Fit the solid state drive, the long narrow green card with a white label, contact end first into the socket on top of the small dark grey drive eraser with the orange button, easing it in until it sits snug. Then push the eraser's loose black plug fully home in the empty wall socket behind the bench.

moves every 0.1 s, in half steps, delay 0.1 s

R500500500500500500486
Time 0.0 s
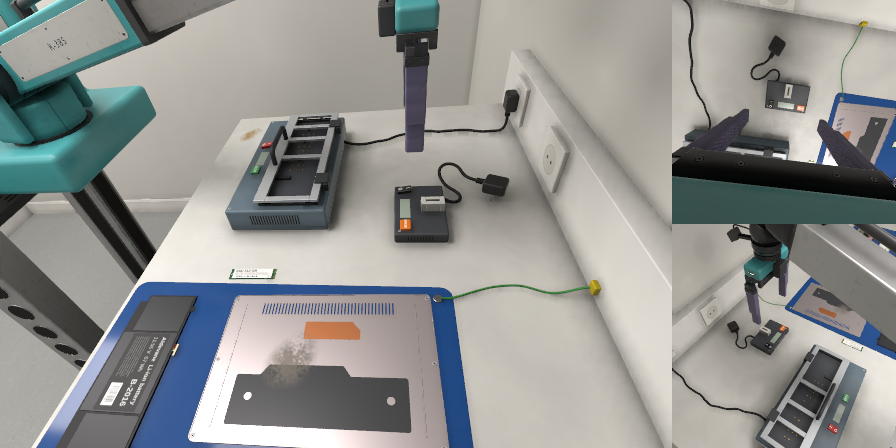C542 R520570377500600500486500401128e497506384

R504510498
R510524497500500500460
R519548494500500500460
R529572490500500500460
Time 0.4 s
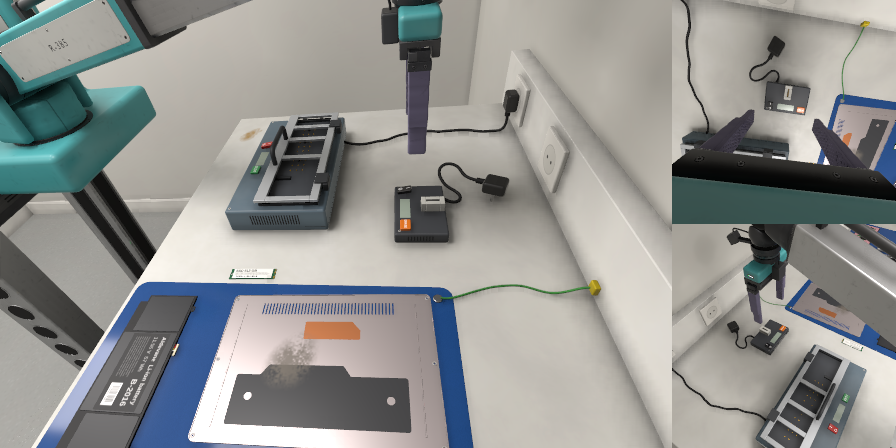C542 R521574376500600500486500401098e497508384

R533586487500500500462
R531590487500500500472
R523584490
R514574495
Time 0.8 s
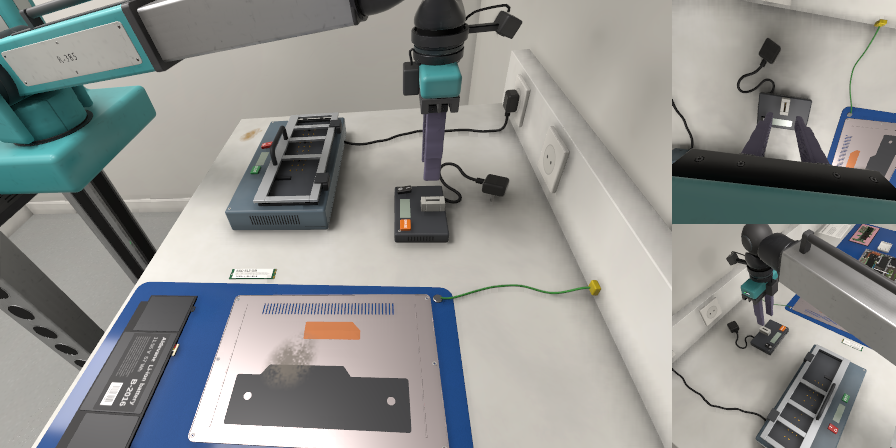C542 R528592374500600500486500401041e504522382

R506558499
R502540500
R500520500
R500508500
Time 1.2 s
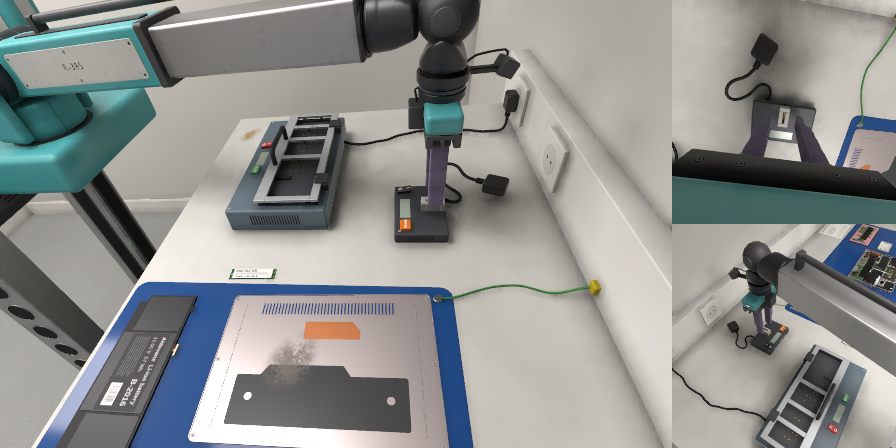C542 R529603373500600500486500401041e505534381

hold
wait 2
R500510500500500500494
R500520500500500500490
R500524500
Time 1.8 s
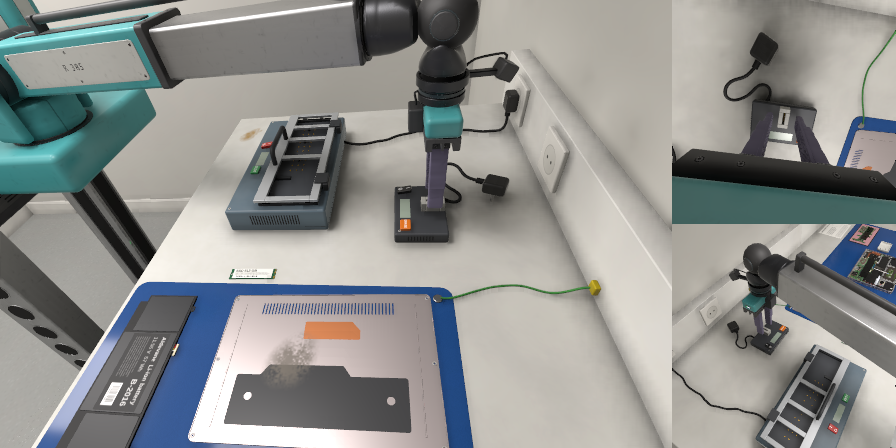C542 R529604373500600500486500401041e505535381

R500522500
R500514500
hold
hold
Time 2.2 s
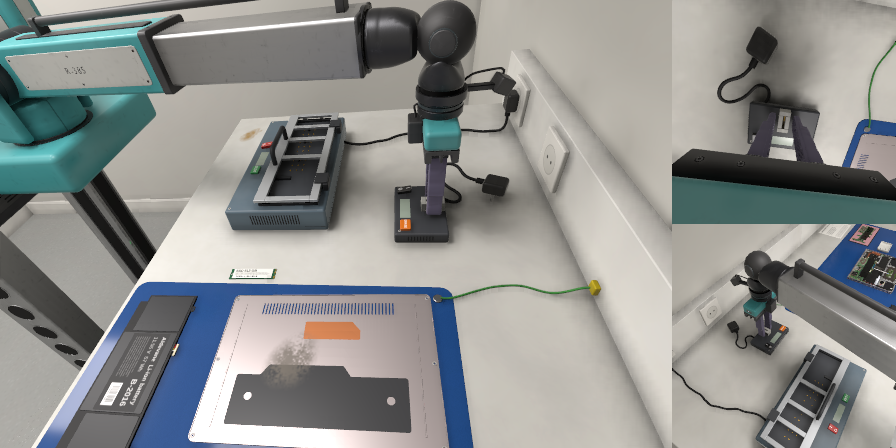C542 R529608373500600500486500401031e505539381

R500500500500500500486
hold
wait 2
R498500500500502500496
R494500501500506500500
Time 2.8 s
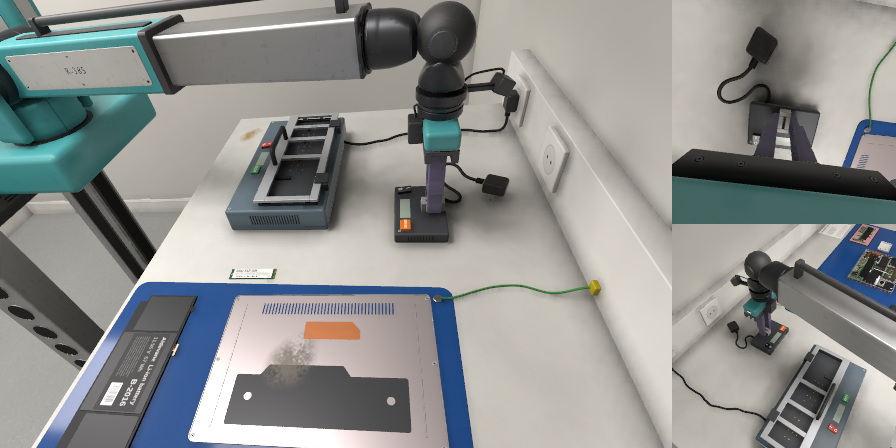C542 R529608373500600500486500401020e505539381

R490500501500512500500
R486500503500516500500
R484500503500518500500
R484500503500520500500
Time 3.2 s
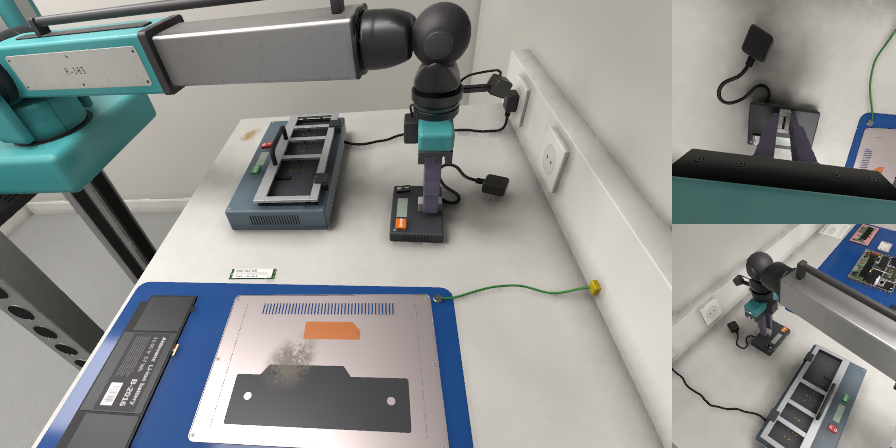C542 R527608374500600500479500402020e503539381

R486498501500518502500
R488498501500514502500
R492498501500508500500
hold
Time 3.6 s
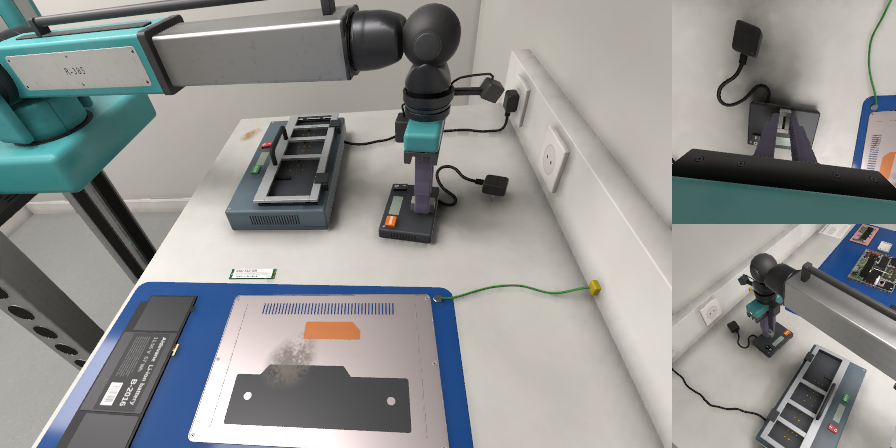C542 R524609374500600500468500405020e500539382

hold
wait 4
R502496500
hold
R500496500
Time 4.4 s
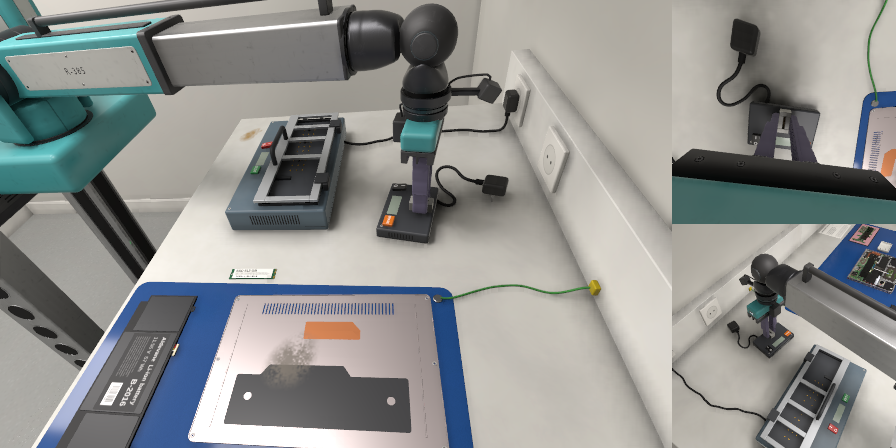C542 R524609374501600500466500406020e500539382

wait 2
R498496500500500502510
R500496500500500502509
hold
R500498500
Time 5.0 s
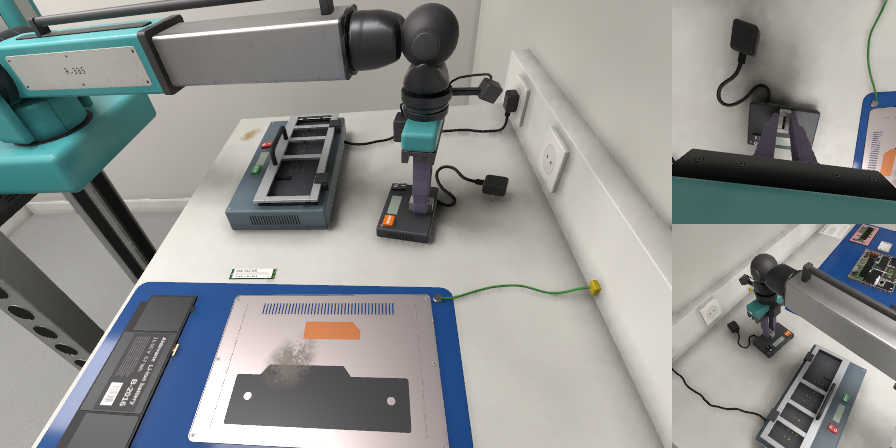C542 R524608374500600500467500406020e500539382

hold
hold
hold
hold
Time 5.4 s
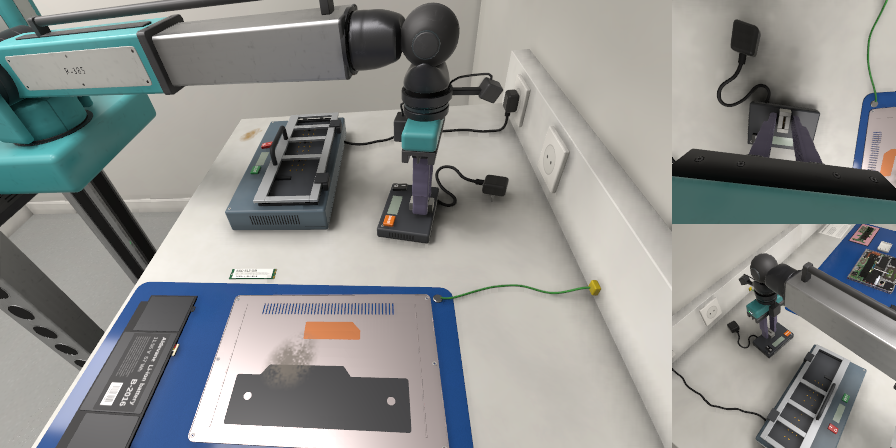C542 R524608374500600500467500406029e500539382

R500494500
R498482500
R486466495
R469454485500498500500
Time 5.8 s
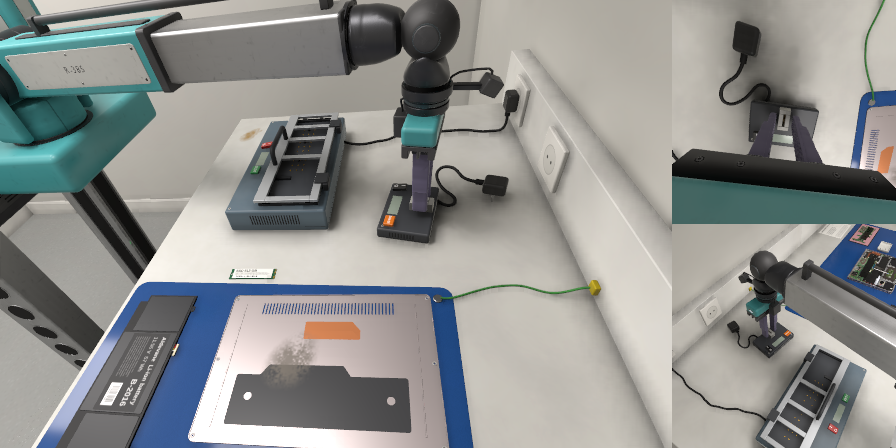C542 R524606374500600500467500406029e500537382

R446452473500496500500
R423464463500492498500
R409478456500492498500
R402490449500492500500
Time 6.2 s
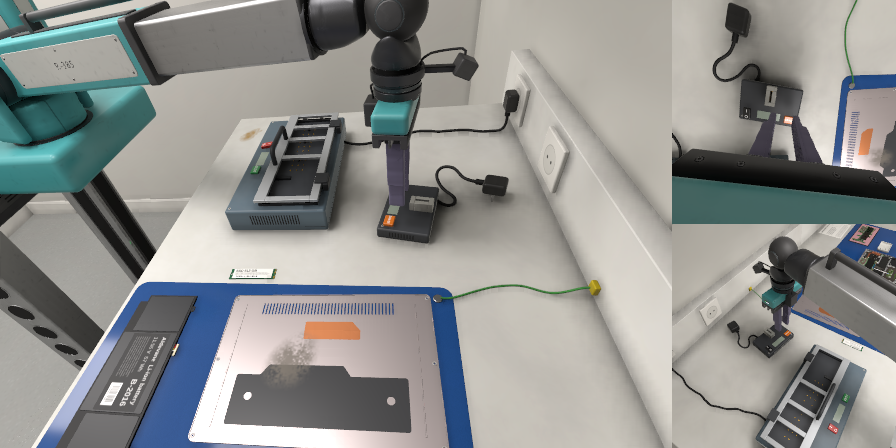C542 R511597368501600500470500405029e490530378

R400500449500490502494
R400506453498490502500
R397508459498490502490
R394506467500490502500
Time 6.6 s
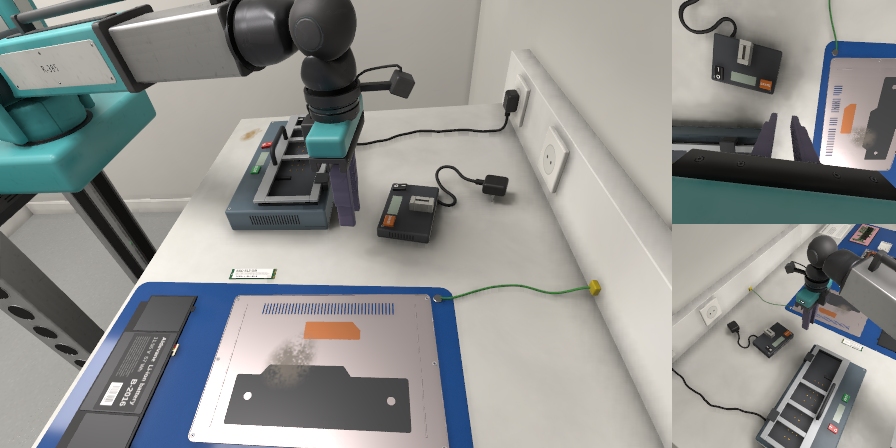C542 R490597358501600499477500403019e469529370

R392506475500490502496
R391504481500492502500
R391504483500492502500
R395508483500492502500
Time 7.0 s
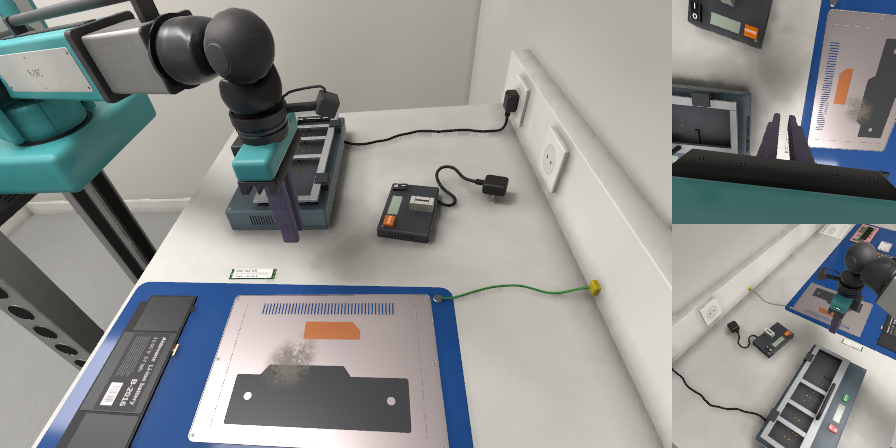C542 R467598353501600500483500401015e448531366

R411518486500492502500
R437530491
R464534495500496500497
R484530497500498500497
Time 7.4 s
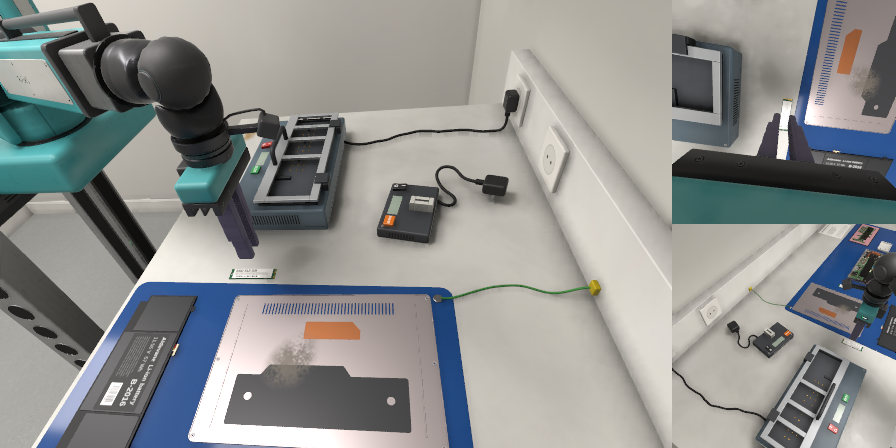C542 R450603350500600500488500401015e431534365

R496520500
R500510500500500502497
hold
hold
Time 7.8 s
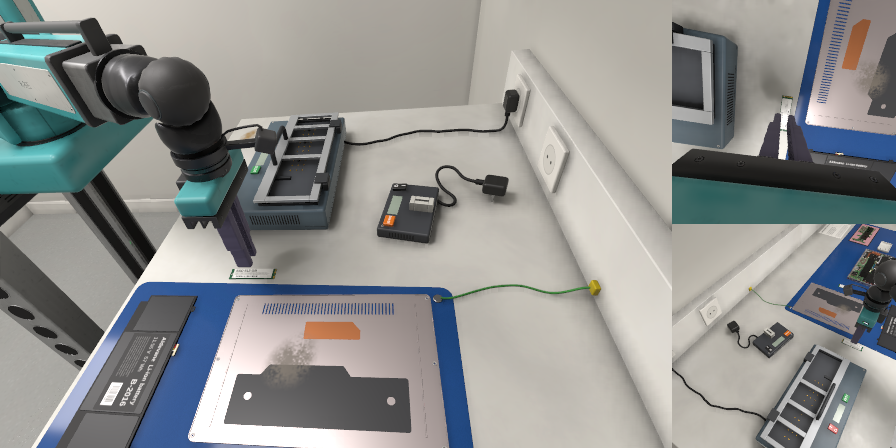C542 R449607350500600500489500401012e429538365

hold
hold
R502520500
R502540500
R500540500
